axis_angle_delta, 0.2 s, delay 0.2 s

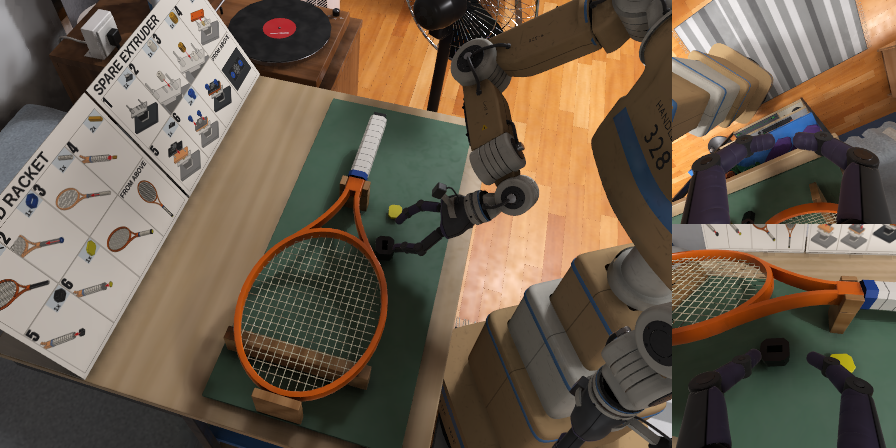R 424 -196 59, 76 -25 -60, -36 -93 -7, 53, tips 0 -35 146, 0 34 147. L 330 249 179, 0 0 -100, 82 57 0, 18, tips 0 18 130, 0 -17 130. Base. Camera 696 386 975, -14 -56 -82, -97 23 0

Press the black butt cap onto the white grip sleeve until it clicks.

right position: 0.8 1.2 -0.2; rotation: -0.87 -0.07 0.48 5.5; gripper: 5.3; thumb: 0.0 0.0 0.0; index: 0.0 0.0 0.0
left position: 0.0 0.0 0.0; gripper: 1.8; thumb: 0.0 0.0 0.0; index: 0.0 -0.1 0.0
base: 0.0 0.0 0.0
